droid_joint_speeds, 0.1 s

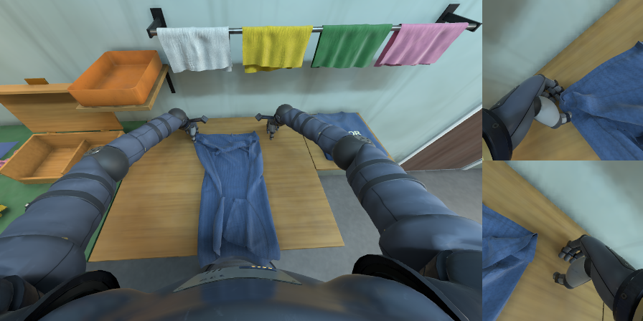R joints 66 18 -80 41 57 -46 32, 730 -190 823, -10 0 -100, 100 0 -10, 34, tips 15 22 124, 21 71 126, 4 72 125, -13 71 122, -27 73 109. L joints 65 20 -78 42 56 -46 31, 727 209 822, -10 0 -100, -100 -1 10, 33, tips 15 -23 124, 21 -71 125, 4 -71 125, -12 -71 122, -28 -74 109. Torso joints 744. Base. Head -3 54. Camera 123 -4 1445, 58 -3 -81, -5 -100 0

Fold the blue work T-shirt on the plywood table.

[0.05, 0.11, 0.02, 0.19, -0.02, -0.11, 0.06, 0.64, 0.000, 0.000, 0.000, 0.000, 0.000, 0.000, 0.000, 0.000, 0.000, 0.000, 0.009, 0.000, 0.000, 0.000, 0.000, 0.05, 0.10, 0.02, 0.17, -0.01, -0.11, 0.04, 0.64, 0.000, 0.000, 0.000, 0.001, -0.017, 0.000, 0.000, -0.017, 0.001, -0.001, -0.017, 0.001, 0.000, 0.000, 0.000, 0.001, 0.000, 0.000, 0.00, 0.00, 0.00]
